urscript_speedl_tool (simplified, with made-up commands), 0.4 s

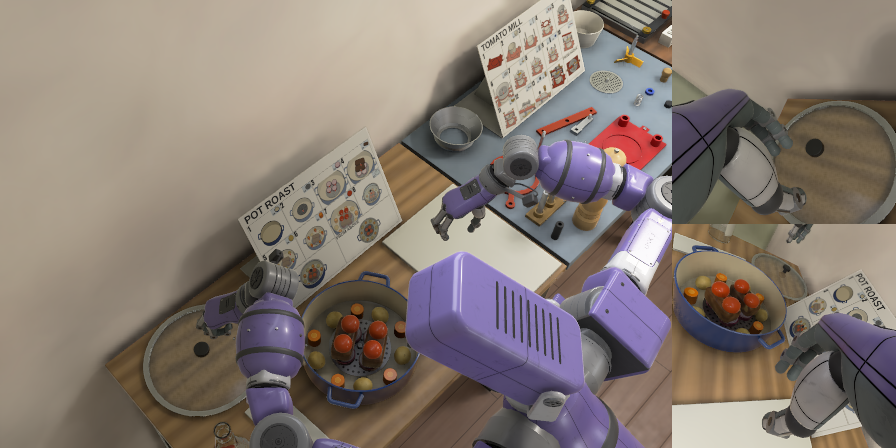R 248 1257 887, -1 100 0, -98 -1 -21, 44, tips 15 17 125, 23 76 126, 6 76 125, -10 40 66. L -226 1282 669, 0 100 0, 100 0 0, 44, tips 15 -17 124, 24 -77 125, 6 -77 125, -10 -41 66. Base. Camera 2196, -1 81 58, 100 1 0

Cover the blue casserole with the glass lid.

right: speedl(in_tool([-0.055, -0.115, 0.016, 0.00, 0.00, 0.00]), a=5)
right: rq_move(138)
right: set_thumb([0.000, 0.000, 0.000])
right: set_index([0.000, 0.000, 0.000])
right: set_middle([0.000, 0.000, 0.000])
right: set_ring([0.000, 0.000, 0.000])
left: speedl(in_tool([0.033, -0.155, 0.125, -0.01, -0.01, -0.26]), a=5)
left: rq_move(136)
left: set_thumb([0.000, 0.000, 0.000])
left: set_index([0.000, 0.000, 0.000])
left: set_middle([0.000, 0.000, 0.000])
left: set_ring([0.000, 0.000, 0.000])
set_base([0.000, 0.000, 0.000])
